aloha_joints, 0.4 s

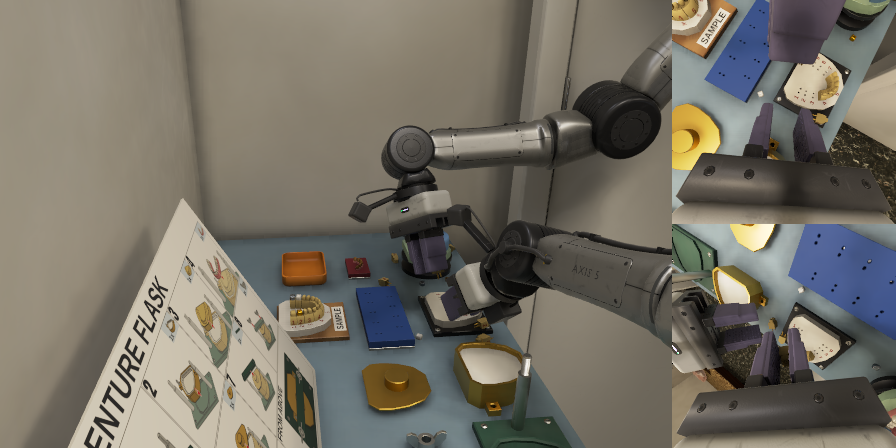R joints 30 -3 -20 58 37 -96 -30, 512 -30 105, -28 43 -86, 68 -54 -49, 13. L joints 31 27 -76 89 20 -34 23, 462 24 76, 46 -51 -73, -78 -63 -5, 27. Torso joints 498. Base. Camera 474 751 501, 21 -90 -39, -97 -22 -1
[0.541, 0.470, -1.329, 1.556, 0.341, -0.590, 0.393, 0.28, 0.526, -0.057, -0.343, 1.015, 0.641, -1.672, -0.525, 0.14, 0.498, 0.000, 0.000, 0.000]

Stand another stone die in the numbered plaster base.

[0.512, 0.523, -1.319, 1.620, 0.322, -0.594, 0.403, 0.28, 0.435, -0.044, -0.370, 1.200, 0.354, -1.671, -0.018, 0.09, 0.498, 0.000, 0.000, 0.000]
